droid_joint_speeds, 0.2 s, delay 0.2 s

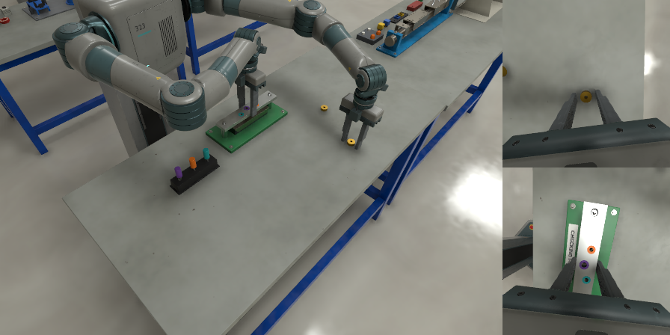R joints 89 3 -90 111 -91 91 25, 431 105 75, 0 0 -100, 99 -11 0, 48. L joints 86 24 -94 54 -90 83 -66, 785 248 15, 0 0 -100, 99 -11 0, 46. Torso joints 649. Base. Camera 1040 -630 843, -41 51 -75, 78 63 0

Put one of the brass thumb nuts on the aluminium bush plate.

[0.00, 0.00, 0.00, 0.00, 0.00, 0.00, 0.00, 0.72, 0.00, -0.01, 0.00, -0.03, 0.01, 0.00, -0.02, 0.88, 0.000, 0.000, 0.000, 0.00]
